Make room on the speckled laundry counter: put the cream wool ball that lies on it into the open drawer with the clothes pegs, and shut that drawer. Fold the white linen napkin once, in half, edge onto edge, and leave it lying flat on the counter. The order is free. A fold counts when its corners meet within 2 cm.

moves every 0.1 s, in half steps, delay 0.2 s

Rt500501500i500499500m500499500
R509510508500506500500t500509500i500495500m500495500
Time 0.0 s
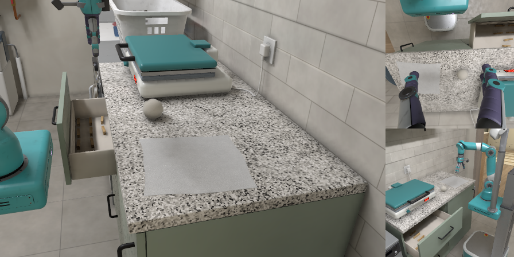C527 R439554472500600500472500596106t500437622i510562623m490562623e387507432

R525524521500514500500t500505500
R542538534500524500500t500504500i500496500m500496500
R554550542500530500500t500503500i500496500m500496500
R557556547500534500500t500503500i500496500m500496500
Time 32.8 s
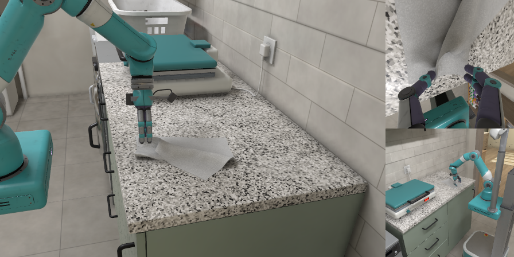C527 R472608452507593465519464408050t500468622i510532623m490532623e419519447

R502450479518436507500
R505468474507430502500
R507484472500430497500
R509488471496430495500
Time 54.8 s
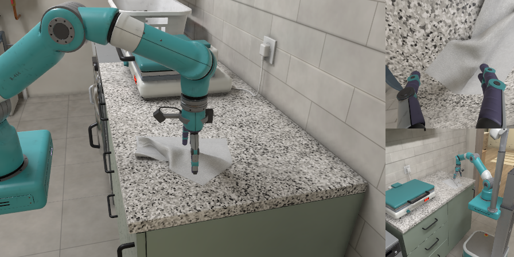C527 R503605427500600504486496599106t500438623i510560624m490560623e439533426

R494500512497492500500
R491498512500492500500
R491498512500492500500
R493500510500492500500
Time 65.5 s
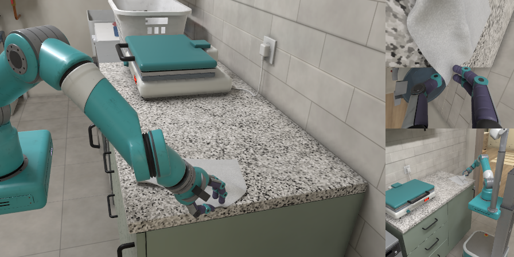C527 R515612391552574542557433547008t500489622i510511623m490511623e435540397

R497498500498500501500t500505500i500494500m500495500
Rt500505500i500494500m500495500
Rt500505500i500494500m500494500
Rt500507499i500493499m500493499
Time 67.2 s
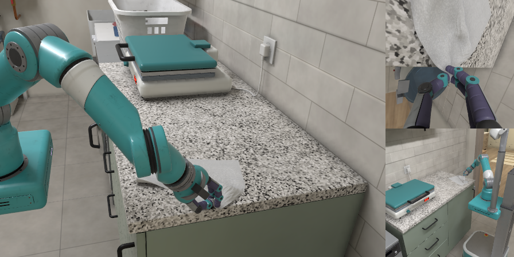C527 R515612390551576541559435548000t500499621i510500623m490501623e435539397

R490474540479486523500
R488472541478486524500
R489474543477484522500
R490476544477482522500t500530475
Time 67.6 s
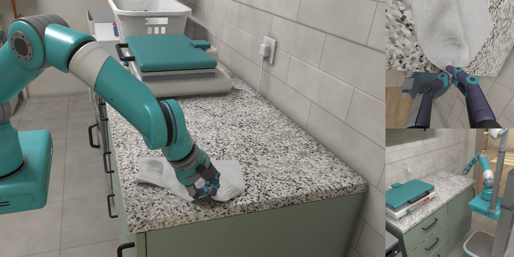C527 R512608397538586535562449559000t500499621i510500623m490501623e435536402

R492482546475480521500
R493484545474480519500
R494486546475478516500
R497490547476476515500
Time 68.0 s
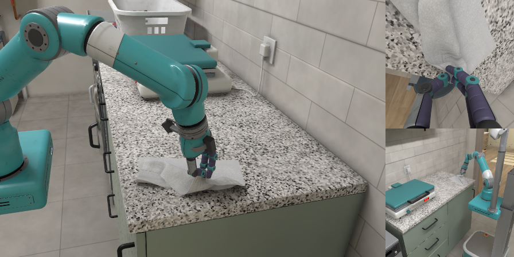C527 R510603406520595522559470575000t500499621i510500623m490501623e437533411

R500494547478474514500
R502494546477474512500
R503496548477472509500
R504498546476472508500m500473481
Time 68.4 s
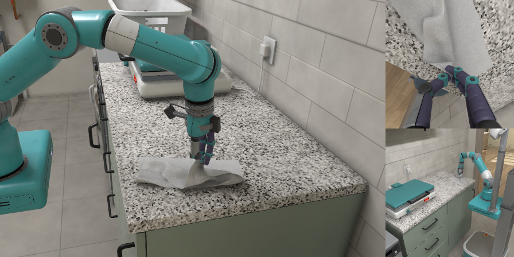C527 R509601415507599507547491588000t500500621i510499623m490502624e440535419

R510502544475474503500
R516502543474474499500
R520506540473474497500
R523508538474476495500
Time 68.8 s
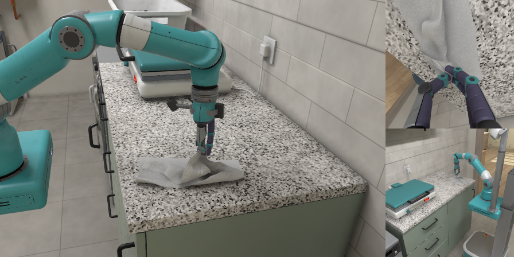C527 R511601425504599489529509595000t500500621i510499623m490502624e443538428

R526510535473476490500
R528510534474476489500
R527508533476478488500
R523508528480480490500
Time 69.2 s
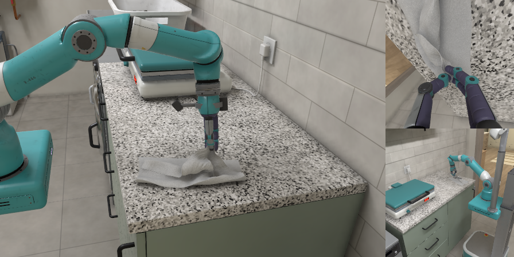C527 R516603432512595471512527595000t500500620i510499623m490502624e445541437

R515506517488488494500
R506502505495496496500
hold
hold
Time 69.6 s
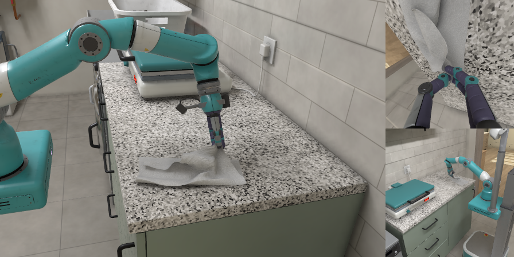C527 R520604437521590462503538592000t500500620i510498623m490502623e445544443

hold
R500500500
R501500502500498500500
R509502506496496495500
R519506509491494492500
R523508511490492490500
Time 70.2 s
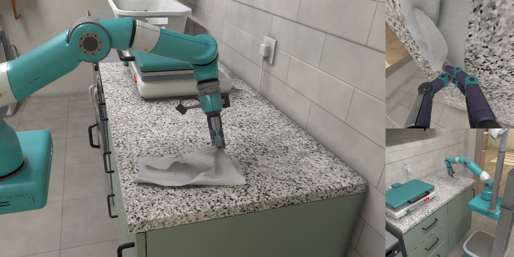C527 R520604437521590462503539592000t500500620i510498623m490502623e445544443

R524510509490492490500
R525510507489492488500
R525512507491492487500
R524512505491492487500
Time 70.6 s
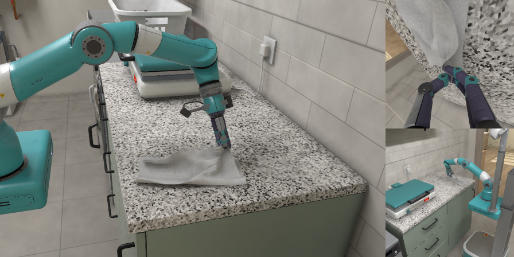C527 R525605439529586457502544590000t500500620i510498623m490502623e446546446

R520510503492494489500
R513506501495496494500
hold
hold
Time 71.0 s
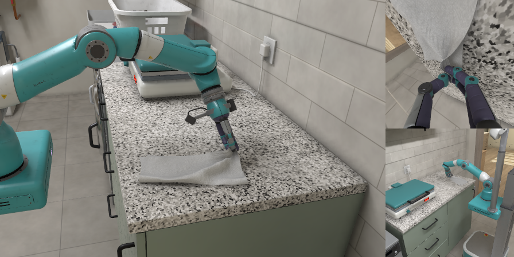C527 R530608440538580453501550586000t500500621i510498622m490501623e447549447

R500500500
R500502500
R499508498500500503500
R496516495499500506500
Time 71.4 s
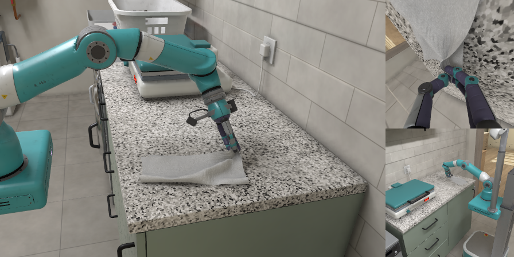C527 R530608439539579453501551586000t500500621i510498622m490501623e447549447

R492518493499500508500
R488516494500500510500
R485510496498498511500
R480504497499498513500
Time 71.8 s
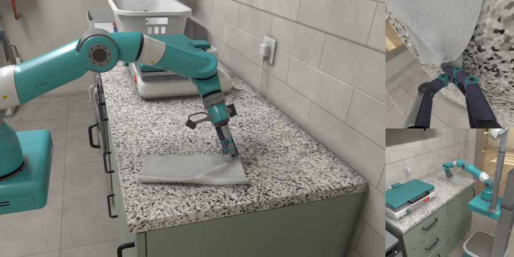C527 R529611438535581452499551586000t500500621i510498622m490501623e448551447

R479502498499500513500
R482502499498502511500
R490502500499500508500
hold
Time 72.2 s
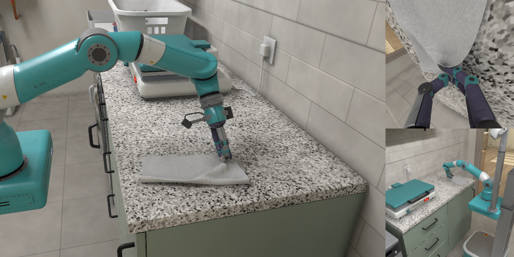C527 R525612438528583452495551586000t500500621i510498622m490501623e447550447

R499500498
hold
hold
hold
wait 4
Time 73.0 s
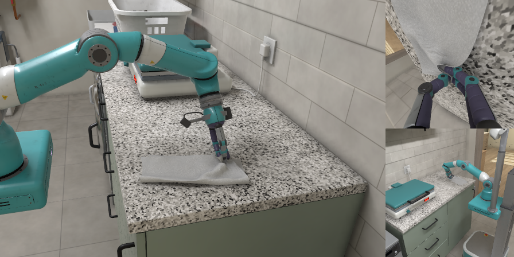C527 R524612438526584452493552585000t500500621i510498621m490502624e448551447

hold
Ri500477484
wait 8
R507496502501500494500
R515492507502500489500
R520492507502500486500
R523494508501500484500
R525498507501500484500
R525500507501500484500
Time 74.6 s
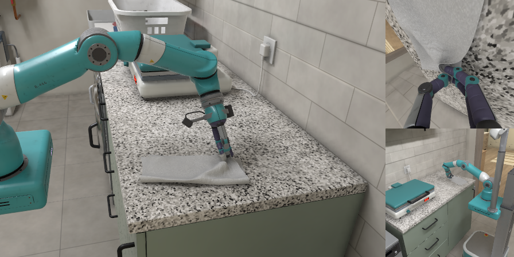C527 R527611439531582453496551586000t500500621i510498621m490501624e447550447

R522502506502500486500
R518504504501500487500
R511504502
R506502501500500497500
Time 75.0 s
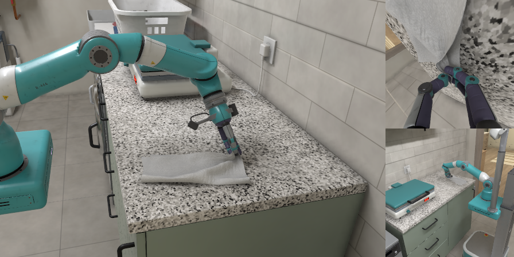C527 R532611440540579453502550586000t500500621i510498621m490501623e448552448

hold
hold
hold
hold
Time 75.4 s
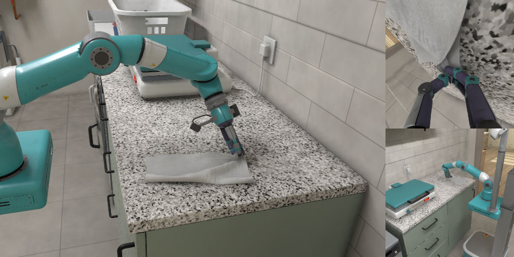C527 R534612440543577453504550586000t500500621i510498622m490501623e448553448

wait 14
R497498500t500528477i500478485m500476483
R496498501501498502500t500509496i500497499m500495497
R494498502502498503500t500467508i500536508m500535506
R494498502504500505500t500445505i500559504m500556502
R494498502t500433500i500568500m500554499
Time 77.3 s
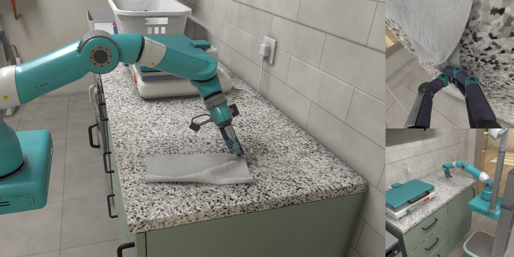C527 R533611441542578454502550587000t500500621i510498622m490502624e448552448

R495496504504498502500t500445492i500556493m500538493
R494502512505498504500t500477493i500552486m500530491
R496502518506498505500t500495497i500551481m500522490
R495496524506498505500t500502501i500550478m500508496
